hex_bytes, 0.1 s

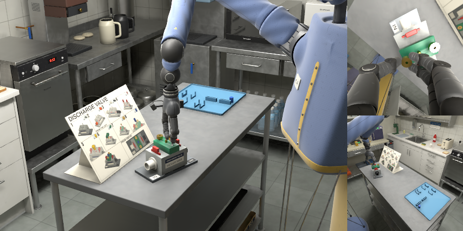R -24 862 1740, 0 100 0, -23 0 97, 14, tips 0 -19 177, 15 18 177, -15 19 178. Base. Camera 1025, -1 40 91, 100 2 0

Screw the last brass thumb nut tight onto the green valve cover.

7FB7F68237DF7DA7F1FFF800800800800800800800800800800800800
